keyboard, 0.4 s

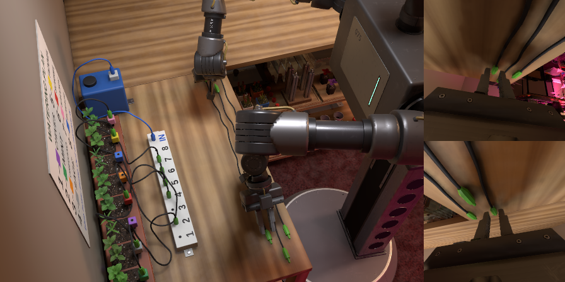R -37 1168 1193, -16 79 59, -96 0 -27, 19. L 143 1168 584, 18 79 -59, 96 0 28, 19. Camera 1196, -1 79 61, 100 1 0

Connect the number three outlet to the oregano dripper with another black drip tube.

R> a1 f8 w6 L> d2 f8 s6
